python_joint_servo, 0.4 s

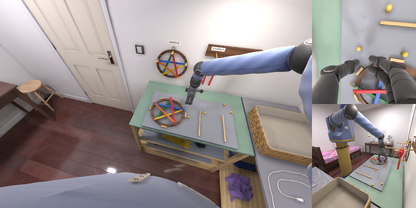R joints 93 19 -125 86 -52 -3 -26, 856 -75 98, 15 2 -99, -99 -6 -15, 22, tips 0 -23 177, 15 22 178, -15 22 178. Torso joints 877. Base. Camera 132 15 886, 60 17 -78, 27 -96 0
arm.servo_j([1.618, 0.331, -2.173, 1.496, -0.909, -0.047, -0.459])
arm.gripper.move(0.022)
arm.move_thumb(0.000, -0.023, 0.177)
arm.move_index(0.015, 0.022, 0.178)
arm.move_middle(-0.015, 0.022, 0.178)
torso.move(0.877)
base.move(0.000, 0.000, 0.000)

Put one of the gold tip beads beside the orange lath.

arm.servo_j([1.585, 0.266, -2.187, 1.268, -0.979, 0.167, -0.812])
arm.gripper.move(0.023)
arm.move_middle(-0.015, 0.021, 0.178)
